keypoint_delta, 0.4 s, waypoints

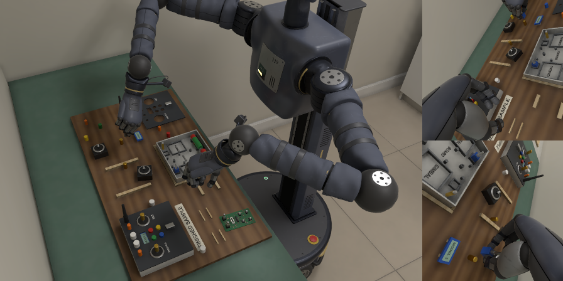R -273 935 1014, -46 88 10, 19 21 -96, 2, tips 15 35 124, 16 59 125, 7 45 63, -10 42 56, -21 42 51. L -17 881 747, 0 100 0, 99 0 -17, 23, tips 14 -27 124, 23 -66 125, 7 -65 125, -10 -40 66, -21 -40 59. Base. Camera 1018, 1 69 72, 100 -1 0

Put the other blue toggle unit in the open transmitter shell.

R606501479496502472501500483t502513496i502487496m500499501r499500500l501499501 L500500500495500501504500499t500500500i500500500m500500500l500500500 B500500500
